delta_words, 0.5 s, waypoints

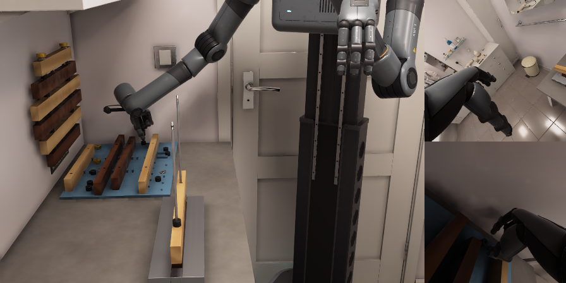R -278 573 1737, 22 98 5, 10 -7 99, 16, tips 17 23 124, 26 69 125, 6 44 75, -13 40 66. L 264 162 918, 0 100 0, 23 0 97, 96, tips 17 13 122, 29 -106 123, 6 -107 125, -18 -107 121. Camera 627, -1 33 94, 100 2 0

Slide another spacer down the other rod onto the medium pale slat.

R down 25 near 1 open 1t500500500i499500500m500500500r500500500 L right 0
